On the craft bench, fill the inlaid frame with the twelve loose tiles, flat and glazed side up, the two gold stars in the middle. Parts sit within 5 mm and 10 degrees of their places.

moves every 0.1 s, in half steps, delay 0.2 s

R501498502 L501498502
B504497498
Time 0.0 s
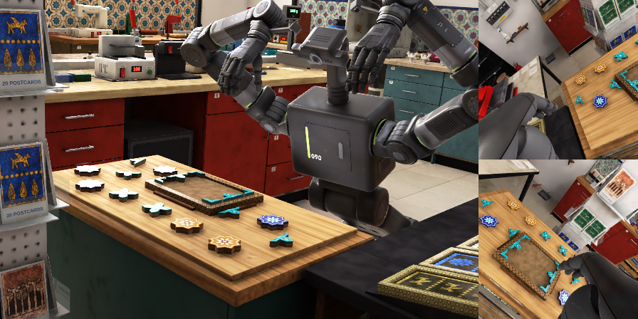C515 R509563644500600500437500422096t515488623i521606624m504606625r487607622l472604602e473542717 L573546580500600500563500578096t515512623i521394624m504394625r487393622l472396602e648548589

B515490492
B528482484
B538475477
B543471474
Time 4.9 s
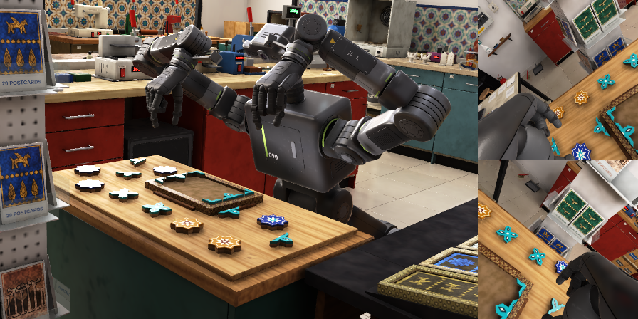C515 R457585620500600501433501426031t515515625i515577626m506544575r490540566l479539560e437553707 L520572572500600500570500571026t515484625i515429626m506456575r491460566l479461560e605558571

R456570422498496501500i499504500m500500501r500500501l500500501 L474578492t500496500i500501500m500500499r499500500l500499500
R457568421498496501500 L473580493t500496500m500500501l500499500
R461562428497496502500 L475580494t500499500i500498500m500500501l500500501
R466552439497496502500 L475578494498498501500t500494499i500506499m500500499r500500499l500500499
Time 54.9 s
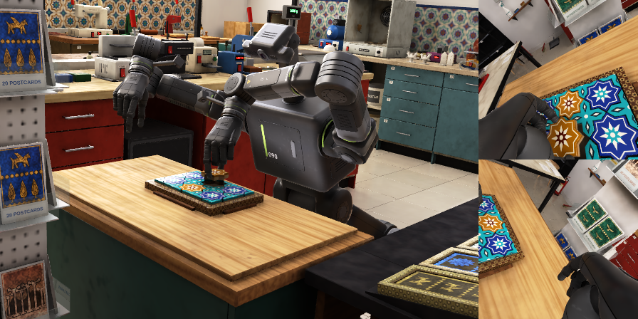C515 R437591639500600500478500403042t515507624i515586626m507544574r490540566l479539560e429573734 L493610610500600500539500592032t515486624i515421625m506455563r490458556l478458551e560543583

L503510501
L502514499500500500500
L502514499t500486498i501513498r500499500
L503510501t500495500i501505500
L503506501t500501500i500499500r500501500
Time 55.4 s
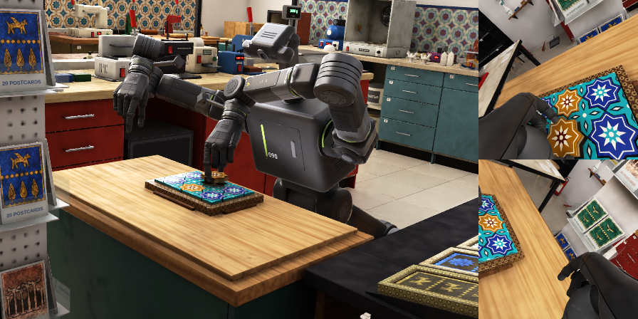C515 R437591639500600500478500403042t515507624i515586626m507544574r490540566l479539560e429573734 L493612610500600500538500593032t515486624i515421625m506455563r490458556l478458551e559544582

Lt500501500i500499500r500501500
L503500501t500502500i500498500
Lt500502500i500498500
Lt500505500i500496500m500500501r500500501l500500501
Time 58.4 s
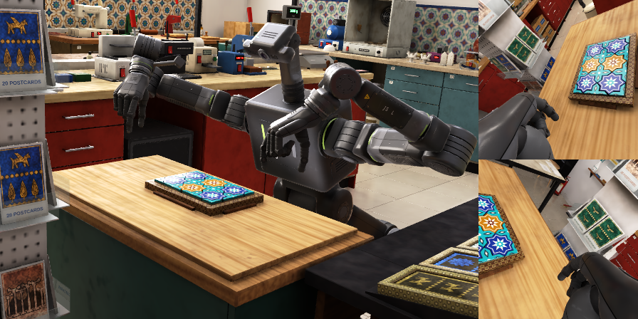C515 R437591639500600500478500403042t515507624i515586626m507544574r490540566l479539560e429573734 L531591563500600500600500500043t515493624i515414625m506456574r490460566l479461560e623577571

hold
hold
hold
hold
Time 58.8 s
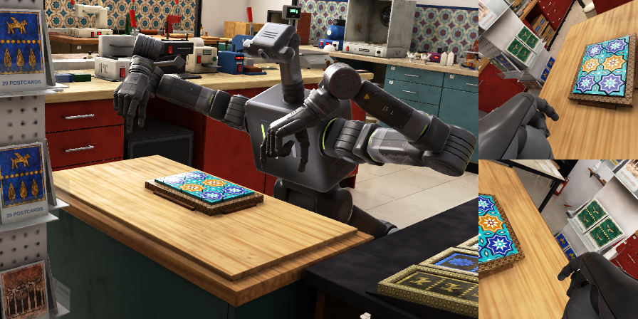C515 R437591639500600500478500403042t515507624i515586626m507544574r490540566l479539560e429573734 L531591563500600500600500500043t515493624i515414625m506456574r490460566l479461560e623577571

hold
hold
hold
hold
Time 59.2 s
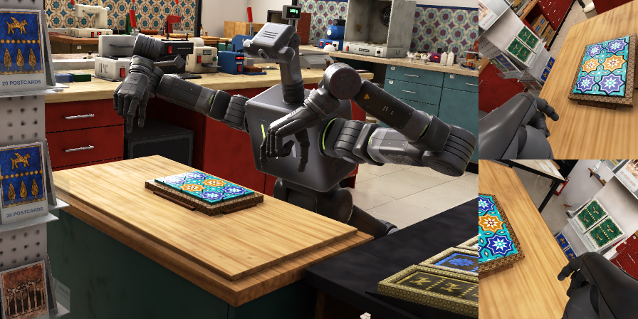C515 R437591639500600500478500403042t515507624i515586626m507544574r490540566l479539560e429573734 L531591563500600500600500500043t515493624i515414625m506456574r490460566l479461560e623577571

done
